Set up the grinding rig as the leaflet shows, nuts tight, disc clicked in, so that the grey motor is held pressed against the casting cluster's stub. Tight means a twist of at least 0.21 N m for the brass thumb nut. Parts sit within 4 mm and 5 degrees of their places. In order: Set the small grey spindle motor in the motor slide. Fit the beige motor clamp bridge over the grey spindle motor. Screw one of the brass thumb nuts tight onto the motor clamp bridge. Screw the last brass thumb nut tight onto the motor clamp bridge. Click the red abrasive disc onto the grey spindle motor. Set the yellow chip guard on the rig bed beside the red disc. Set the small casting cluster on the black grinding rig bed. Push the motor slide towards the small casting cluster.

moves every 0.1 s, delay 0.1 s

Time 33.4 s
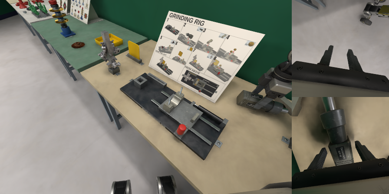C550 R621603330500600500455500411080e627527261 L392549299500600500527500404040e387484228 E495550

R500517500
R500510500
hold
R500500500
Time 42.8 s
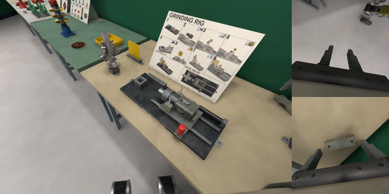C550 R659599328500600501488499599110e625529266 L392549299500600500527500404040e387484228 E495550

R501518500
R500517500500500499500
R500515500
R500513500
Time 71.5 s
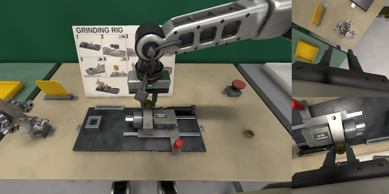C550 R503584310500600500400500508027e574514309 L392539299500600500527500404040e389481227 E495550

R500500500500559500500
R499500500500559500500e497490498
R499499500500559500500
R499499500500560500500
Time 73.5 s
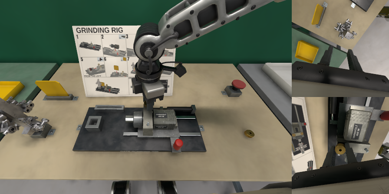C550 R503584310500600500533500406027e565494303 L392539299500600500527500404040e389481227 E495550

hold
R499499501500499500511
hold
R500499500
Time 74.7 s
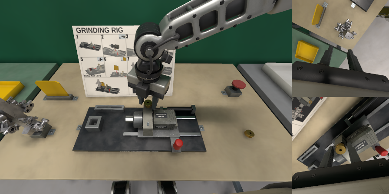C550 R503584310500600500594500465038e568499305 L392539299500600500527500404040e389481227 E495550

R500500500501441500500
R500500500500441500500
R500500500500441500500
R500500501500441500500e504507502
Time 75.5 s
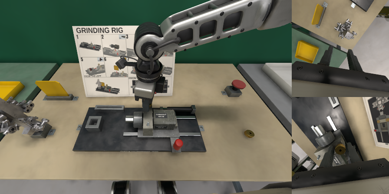C550 R503584310500600500513500599038e572508307 L392539299500600500527500404040e389481227 E495550

R500500500500441500500
R500500500500441500500
R500500500500441500500
R500501499500441500500e501504501
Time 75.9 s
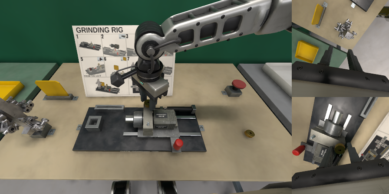C550 R503584310500600500439500580038e573511308 L392539299500600500527500404040e389481227 E495550

R500500500500441500500
R500500500500441500500
R500500500500441500500
R500500500500441500500e501504501
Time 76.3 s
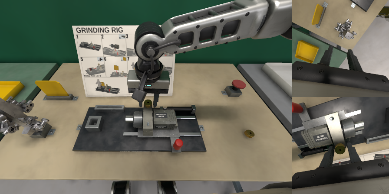C550 R503584310500600500400500491038e573514309 L392539299500600500527500404040e389481227 E495550

R500500500500441500500
R500500500500441500500
R500500501500441500500
R500500500500445500480e501502500
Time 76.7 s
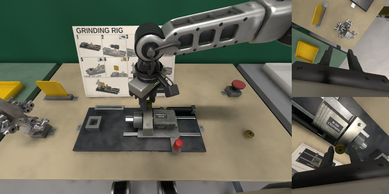C550 R503584310500600500445500417038e574517309 L392539299500600500527500404040e389481227 E495550

R500501500500466500500
R500500500500488500500
hold
R500500501500504500500
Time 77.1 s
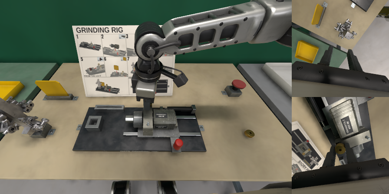C550 R503584310500600500484500401027e574517309 L392539299500600500527500404040e389481227 E495550

R500500501500525500500
R500500501500548500500
R500500500500558500500
R500500500500560500500e499492499
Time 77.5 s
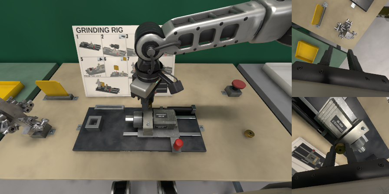C550 R503584310500600500441500420027e574517309 L392539299500600500527500404040e389481227 E495550

R500500500500560500500
R500500500500559500500
R500500500500559500500
R500500500500559500500e498493499
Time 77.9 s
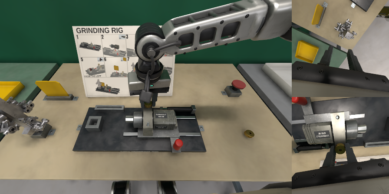C550 R503584310500600500400500497027e574515309 L392539299500600500527500404040e389481227 E495550

R500500500500559500500
R499500500500559500500
R499500500500559500500e497491498
R499500500500559500500
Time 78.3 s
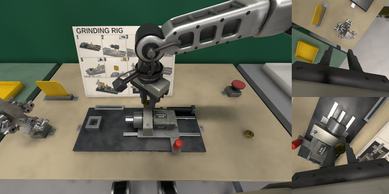C550 R503585310500600500435500576027e573512308 L392539299500600500527500404040e389481227 E495550

R499499500499559500500
R499499500499559500500
R499499500500560500500e497490498
R499499501500560500500
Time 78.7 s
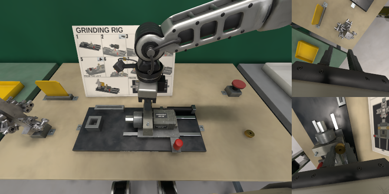C550 R503584310500600500519500598027e572509308 L392539299500600500527500404040e389481227 E495550

R499499501500559500500
R499499501500559500500e496490497
R499499501500559500500
R499499501500559500500
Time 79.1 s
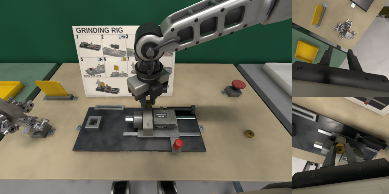C550 R503584310500600500589500546027e570504307 L392539299500600500527500404040e389481227 E495550

R499499501500559500500
R499499501500559500500e494487496
R499499501500559500500
R500499501500559500500
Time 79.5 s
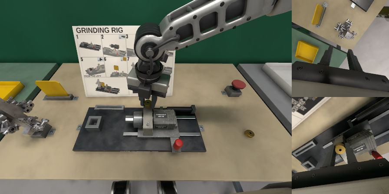C550 R503585310500600500592500460027e569500305 L392539299500600500527500404040e389481227 E495550

R500499501500559500500
R500499501500555500500
R500499501500535500500
hold
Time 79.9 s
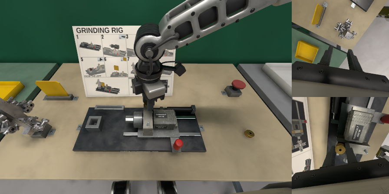C550 R503585310500600500533500406027e566495303 L392539299500600500527500404040e389481227 E495550

hold
R500499501500500500500
R500499501500500500511
hold
hold
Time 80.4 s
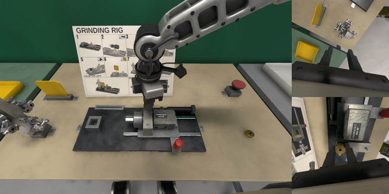C550 R503585310500600500528500404027e566495303 L392539299500600500527500404040e389481227 E495550

hold
R500500499500496500500
R500500499500475500500e501503501
R500500500500453500500
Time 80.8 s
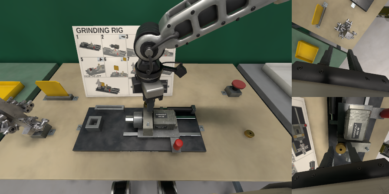C550 R503584310500600500529500404038e566495303 L392539299500600500527500404040e389481227 E495550

R500500500500443500500
R500501500500441500500
R500501500500441500500
R500500500500441500500
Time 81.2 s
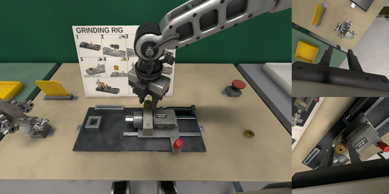C550 R503584310500600500589500455038e568499305 L392539299500600500527500404040e389481227 E495550

R500500500500441500500e504508503
R500500500501441500500
R500500500501441500500
R500500500500441500500
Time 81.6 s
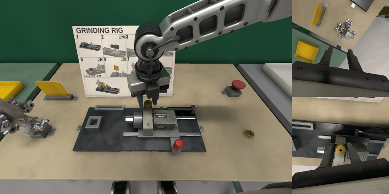C550 R503584310500600500591500541038e570504306 L392539299500600500527500404040e389481227 E495550

R500500500500441500500
R500500500500441500500e503508502
R500500500500441500500
R500500500500441500500
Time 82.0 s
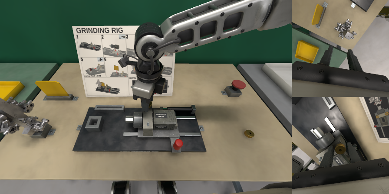C550 R503584310500600500524500597038e572508308 L392539299500600500527500404040e389481227 E495550

R500500500500441500500e502506501
R500500500500441500500
R500500500500441500500
R500500500500441500500e502505501
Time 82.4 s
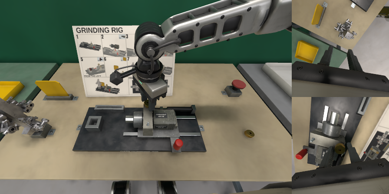C550 R503584310500600500449500586038e573511308 L392539299500600500527500404040e389481227 E495550

R500500500500441500500
R500500500500441500500
R500501500500441500500
R500500500500441500500e500504501
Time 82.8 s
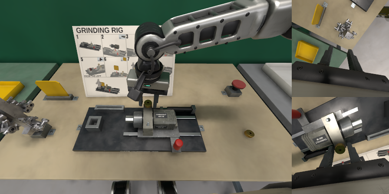C550 R503584310500600500400500503038e574514309 L392539299500600500527500404040e389481227 E495550

R500500500500441500500
R500500500500441500500
R500500500500441500500
R500500500500445500480e500502500
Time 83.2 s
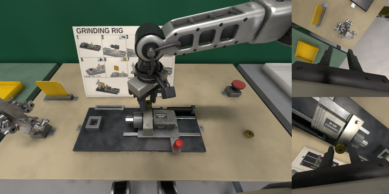C550 R503585310500600500436500424038e574517309 L392539299500600500527500404040e389481227 E495550

R500500500501465500500
hold
hold
R500500501500504500500
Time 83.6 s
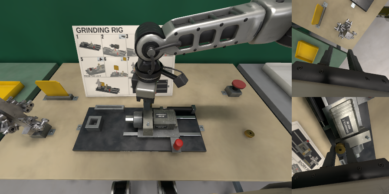C550 R503584310500600500484500401027e574518309 L392539299500600500527500404040e389481227 E495550

R500500501500525500500
R500500501500548500500
R500500500500558500500e500493499
R500500500500559500500
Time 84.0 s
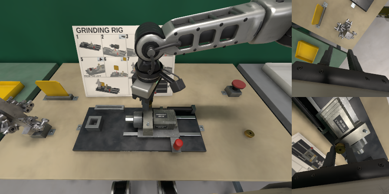C550 R503584310500600500459500409027e574517309 L392539299500600500527500404040e389481227 E495550

R500500500500559500500
R500500500500559500500
R500500500500559500500e499493499
R500500500500559500500
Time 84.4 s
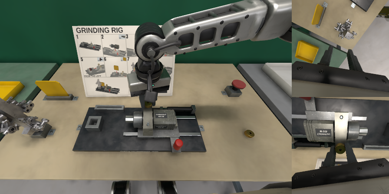C550 R503584310500600500403500475027e574515309 L392539299500600500527500404040e389481227 E495550

R500500500500559500500
R499500500500559500500e498494499
R499500500500559500500
R499499500500559500500e498491498
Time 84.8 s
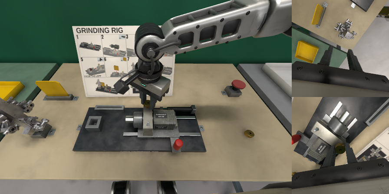C550 R503584310500600500427500568027e573512308 L392539299500600500527500404040e389481227 E495550

R499499500500559501500
R499499500500560501500
R499499500500560500500e497490498
R499499501500559500500
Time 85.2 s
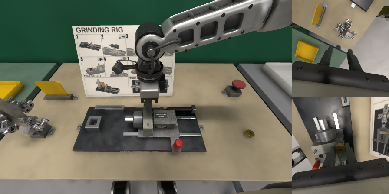C550 R503584310500600500508500600027e572509308 L392539299500600500527500404040e389481227 E495550

R499499501500559500500
R499499501500559500500
R499499501500559500500e496489497
R499499501500559500500
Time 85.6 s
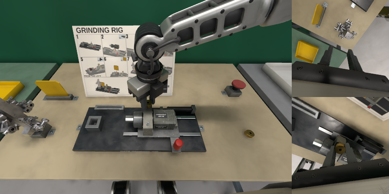C550 R503584310501600500583500556027e571505307 L392539299500600500527500404040e389481227 E495550

R499499501500559500500
R499499501500559500500e495488496
R499499501500559500500
R499499501500559500500
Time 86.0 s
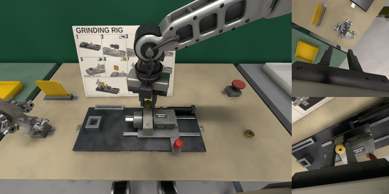C550 R503584310500600500595499470027e569500305 L392539299500600500527500404040e389481227 E495550

R500499501500560500500
R500499501500556500500
R500499501500534500500
R500499501500512500500
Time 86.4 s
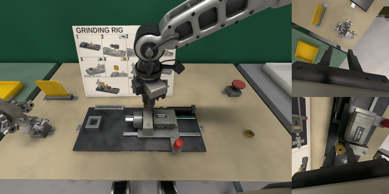C550 R503584310500600500538500408027e566496303 L392539299500600500527500404040e389481227 E495550

hold
hold
R500499501500499500511
hold
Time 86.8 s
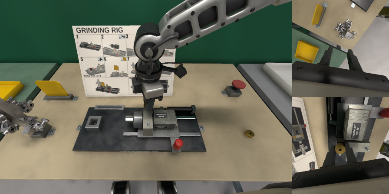C550 R503584310500600500528500404027e566495303 L392539299500600500527500404040e389481227 E495550

R500499500500500500500
hold
R500500499500496500500
R500501500500475500500e501503502
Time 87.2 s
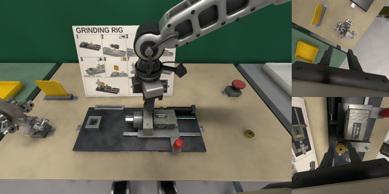C550 R503584310500600500528500404038e566495303 L392539299500600500527500404040e389481227 E495550

R500501500500453500500
R500500500500443500500
R501500500500441500500
R501500500500441500500
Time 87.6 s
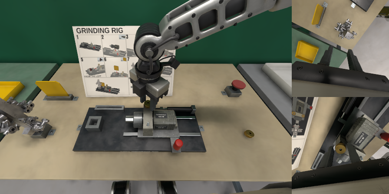C550 R503585310500600500569500428038e568499305 L392539299500600500527500404040e389481227 E495550

R500500500501441500500
R499500500501441500500e503508502
R500500500500441500500
R500500500500441500500
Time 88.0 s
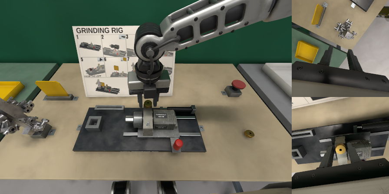C550 R503584310500600500598500520038e570503306 L392539299500600500527500404040e389481227 E495550

R500500500500441500500
R500501500500441500500e502507502
R500500500500441500500
R500500500500441500500
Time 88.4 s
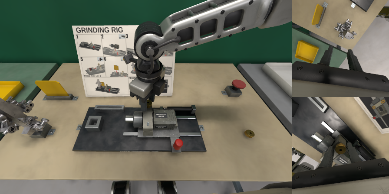C550 R503584310500600500545500589038e571507307 L392539299500600500527500404040e389481227 E495550

R500500500500441500500
R500500500500441500500e502505501
R500500500500441500500
R500500500500441500500
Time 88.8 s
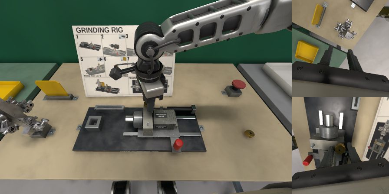C550 R503584310500600500459500591038e572511308 L392539299500600500527500404040e389481227 E495550

R500500500500441500500
R500500500500441500500e502505501
R500500500500441500500
R500500500500441500500
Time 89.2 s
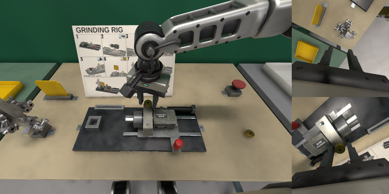C550 R503584310500600500403500525038e573514309 L392539299500600500527500404040e389481227 E495550

R500500500500441500500e500505501
R500500500500441500500
R500500500500445500462
R500500500500466500500
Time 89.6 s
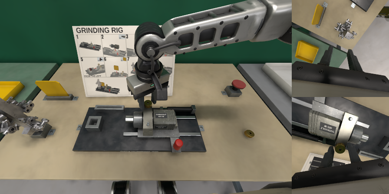C550 R503584310500600500420500440038e574516309 L392539299500600500527500404040e389481227 E495550

R500500500500488500500
hold
R500500500500504500500
R500500500500525500500e500494499
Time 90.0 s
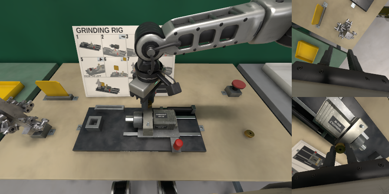C550 R503584310500600500442500418027e574517309 L392539299500600500527500404040e389481227 E495550

R500500500500548500500
R500500500500557500500
R500500500500559500500
R500500500500559500500e499493499
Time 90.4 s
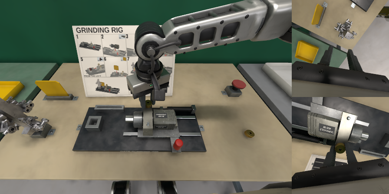C550 R503584310500600500406500465027e574515309 L392539299500600500527500404040e389481227 E495550

R500500500500559500500
R499500500500559500500
R499500500500559500500e498493499
R499500500500559500500
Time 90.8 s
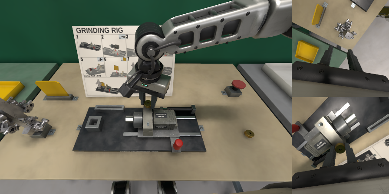C550 R503584310500600500409500541027e573513308 L392539299500600500527500404040e389481227 E495550

R499500500500559500500
R499500500500559500500e498491498
R499500500500559500500
R499500500500559500500
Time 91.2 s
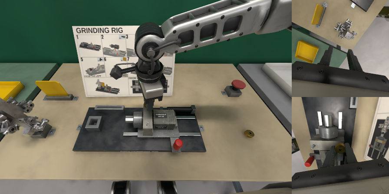C550 R503584310500600500486500599027e572510308 L392539299500600500527500404040e389481227 E495550

R499500501500559501500
R499500501500560501500e497489497
R499500501500560500500
R500500500500560500500
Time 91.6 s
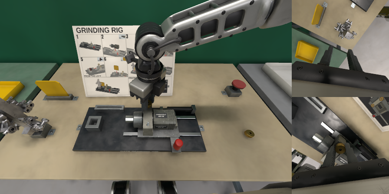C550 R503584310500600500559500581028e571506307 L392539299500600500527500404040e389481227 E495550

R500500500499561500500
R500500499499560500500
R499500500500560500500
R499500500500560500500e494486495
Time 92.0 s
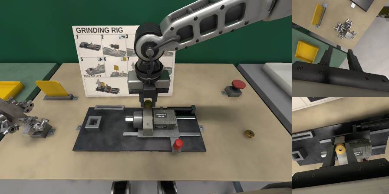C550 R503584310500600500600500504028e570502306 L392539299500600500527500404040e389481227 E495550

R499500500500560500500
R499499500500560500500
R499499501500557501500
R500499501500535500500
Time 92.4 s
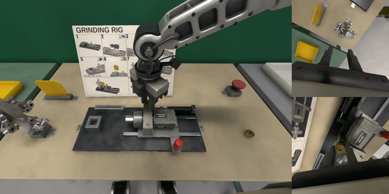C550 R503584310501600500557500418027e567497304 L392539299500600500527500404040e389481227 E495550

R500500501500513500500
hold
hold
R500500501500500500513
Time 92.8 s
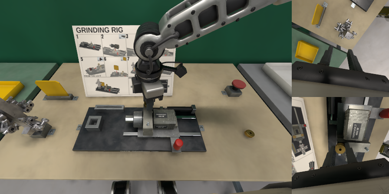C550 R503584310500600500529500404027e566495303 L392539299500600500527500404040e389481227 E495550

hold
hold
hold
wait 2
R500498499
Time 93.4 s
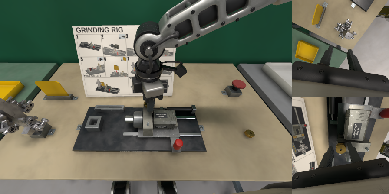C550 R503584310500600500529500404040e566495303 L392539299500600500527500404040e389481227 E495550

R500492499
R500485500
R500482500
R500483500
